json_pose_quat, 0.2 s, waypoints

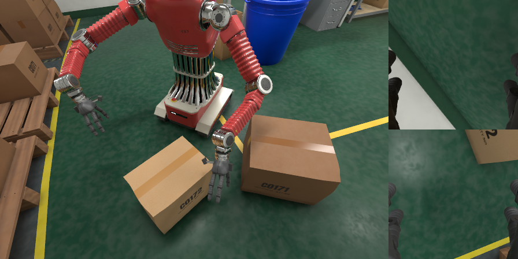R 703 -174 423, 3 36 -93, 69 66 28, 126, tips 18 -74 147, 18 74 147, -18 74 147, -18 -74 147. L 702 493 308, 59 24 -77, -80 6 -60, 126, tips 18 74 147, 18 -74 147, -18 -74 147, -18 74 147. Camera 1006 562 1092, -55 -33 -77, -47 88 -4
{"right": {"position": [0.703, -0.174, 0.423], "rotation": [0.054, -0.371, -0.910, -0.178], "gripper": 0.126, "thumb": [0.018, -0.074, 0.147], "index": [0.018, 0.074, 0.147], "middle": [-0.018, 0.074, 0.147], "ring": [-0.018, -0.074, 0.147]}, "left": {"position": [0.702, 0.493, 0.308], "rotation": [0.312, -0.671, 0.658, -0.137], "gripper": 0.126, "thumb": [0.018, 0.074, 0.147], "index": [0.018, -0.074, 0.147], "middle": [-0.018, -0.074, 0.147], "ring": [-0.018, 0.074, 0.147]}}

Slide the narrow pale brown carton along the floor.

{"right": {"position": [0.712, -0.192, 0.405], "rotation": [0.052, -0.389, -0.899, -0.192]}, "left": {"position": [0.728, 0.478, 0.300], "rotation": [0.297, -0.647, 0.699, -0.075]}}
